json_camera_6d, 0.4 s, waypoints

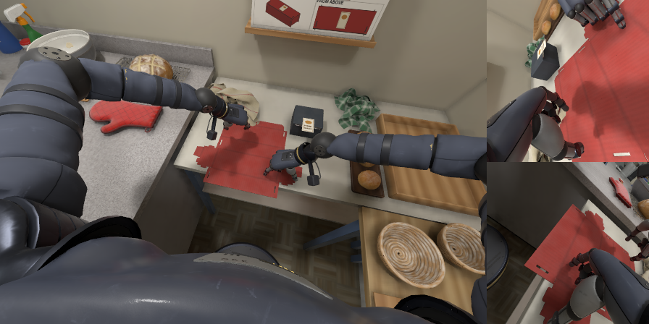R 134 52 685, 8 52 85, -97 -16 19, 69, tips 15 -12 123, 15 100 125, 6 43 75, -10 40 66, -22 39 60. L -27 -139 749, -8 17 98, -100 2 -8, 41, tips 15 -8 125, 15 -83 125, 6 -44 74, -10 -40 66, -21 -39 60. Base. Camera 635, 0 -51 -86
{"right": {"position": [0.134, 0.052, 0.685], "rotation": [-0.234, 0.838, -0.493, -0.969, -0.160, 0.189], "gripper": 0.069, "thumb": [0.015, -0.012, 0.123], "index": [0.015, 0.100, 0.125], "middle": [0.006, 0.043, 0.075], "ring": [-0.010, 0.040, 0.066], "little": [-0.022, 0.039, 0.060]}, "left": {"position": [-0.027, -0.139, 0.749], "rotation": [0.036, 0.986, -0.166, -0.996, 0.022, -0.085], "gripper": 0.041, "thumb": [0.015, -0.008, 0.125], "index": [0.015, -0.083, 0.125], "middle": [0.006, -0.044, 0.074], "ring": [-0.010, -0.040, 0.066], "little": [-0.021, -0.039, 0.060]}, "base": [0.000, 0.000, 0.000]}

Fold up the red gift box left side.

{"right": {"position": [0.138, 0.055, 0.690], "rotation": [-0.234, 0.837, -0.495, -0.967, -0.147, 0.208], "gripper": 0.054, "thumb": [0.015, -0.012, 0.123], "index": [0.016, 0.091, 0.127], "middle": [0.006, 0.044, 0.075], "ring": [-0.010, 0.040, 0.066], "little": [-0.022, 0.039, 0.060]}, "left": {"position": [0.029, -0.196, 0.790], "rotation": [0.180, 0.982, 0.061, -0.977, 0.185, -0.109], "gripper": 0.038, "thumb": [0.015, -0.010, 0.124], "index": [0.015, -0.084, 0.125], "middle": [0.006, -0.044, 0.075], "ring": [-0.010, -0.040, 0.066], "little": [-0.021, -0.039, 0.059]}, "base": [0.000, 0.000, 0.000]}
